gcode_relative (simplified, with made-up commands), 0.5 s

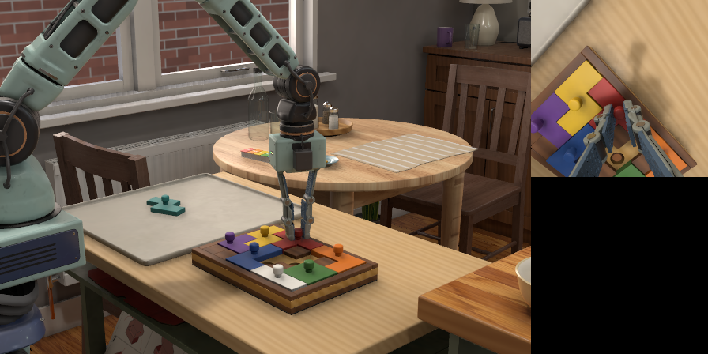R 511 -164 59, 0 0 -100, 89 -46 1, 16. Base. Camera -434 -1195 578, 62 73 -29, 76 -65 -1

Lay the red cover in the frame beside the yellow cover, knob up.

G91 G1 X-0.1 Y0.2 Z-0.5 A0.0 B0.0 C0.0 S31.5
